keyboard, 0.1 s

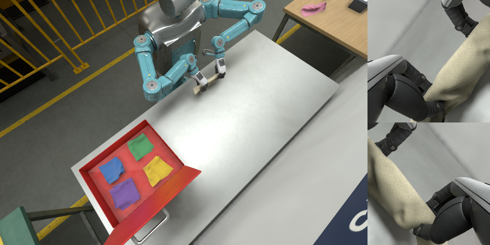R 77 961 648, 0 100 1, 75 1 -66, 14, tips 17 28 125, 22 58 125, 4 55 126. L 196 961 731, 0 100 0, -38 0 93, 3, tips 18 -28 125, 22 -50 125, 5 -44 124. Base. Camera 1039, -4 92 39, 100 4 0

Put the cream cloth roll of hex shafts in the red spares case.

R> d2 r8 s3 x13 L> d1 r8 s2 x3
